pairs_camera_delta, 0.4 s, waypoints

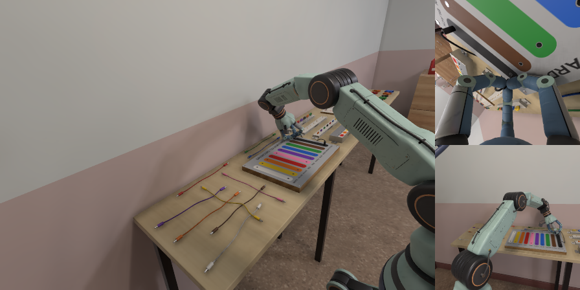R 389 -48 1093, 65 61 47, -59 1 80, 4, tips 0 -11 133, 7 3 131, -11 6 133. Base. Camera 495, -9 -90 -42

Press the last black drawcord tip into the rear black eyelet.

position x=+1 y=-2 z=-2 grip=-4 thumb thumb_x=+0 thumb_y=+7 thumb_z=-5 index index_x=-1 index_y=-1 index_z=+0 middle middle_x=+8 middle_y=-6 middle_z=-7 | base forward=+0 left=+0 turn_left=+0.0
